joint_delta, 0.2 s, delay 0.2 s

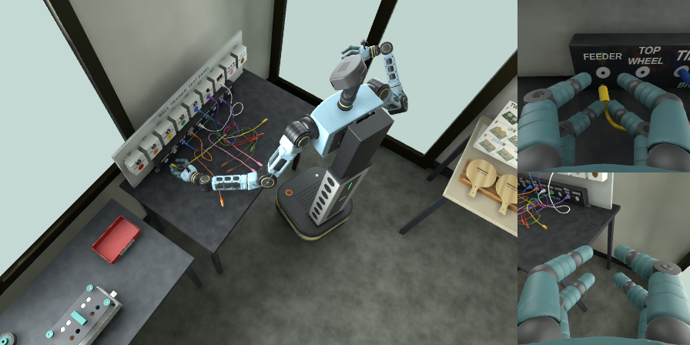R joints -19 39 48 118 105 -84 40, 404 -357 254, 58 70 -42, 77 -64 0, 22, tips 19 -19 131, 19 19 131, -19 19 131, -19 -19 131. L joints -8 30 55 66 94 -40 13, 404 729 65, 91 33 -26, 34 -94 0, 27, tips 19 22 131, 19 -21 131, -19 -6 130, -19 11 132. Torso joints 664. Base. Camera -544 887 1731, 37 -27 -89, -55 -84 3

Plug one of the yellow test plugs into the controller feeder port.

Rt500500500i500499500m500500500r500500500 L577559485370534443414501t500500500i500500500m500514492r500484493 B500500500
